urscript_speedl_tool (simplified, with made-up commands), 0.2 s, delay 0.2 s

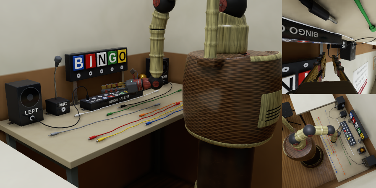R -194 425 1604, -98 17 4, -3 7 -100, 22. Base. Camera 1308, 0 27 96, 100 0 0

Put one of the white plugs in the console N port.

speedl(in_tool([0.038, -0.138, -0.229, -0.37, 0.81, -0.39]), a=5)
rq_move(218)
set_base([0.000, 0.000, 0.00])
